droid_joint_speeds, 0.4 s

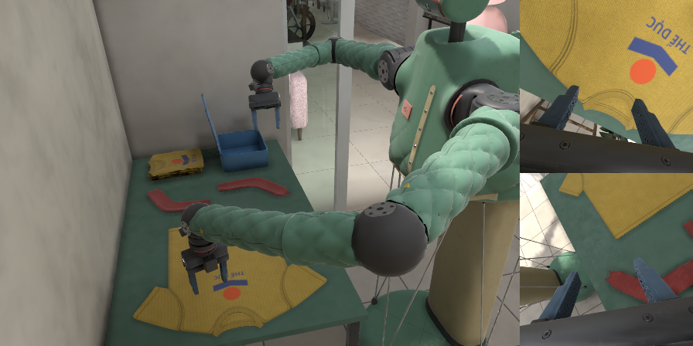R joints -3 83 3 132 109 -67 -30, 529 -357 282, 9 59 -81, 93 -34 -14, 72. L joints 92 40 -110 96 89 -71 -17, 814 195 104, 0 0 -100, -96 -30 0, 72. Torso joints 706. Base. Camera 791 1054 923, -13 -85 -50, -98 19 -7

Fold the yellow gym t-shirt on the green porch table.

[0.41, -0.06, -0.53, -0.14, -0.02, 0.08, -0.06, 0.35, 0.00, 0.00, 0.00, 0.00, 0.00, 0.00, 0.00, 0.35, 0.000, 0.000, 0.000, 0.000]
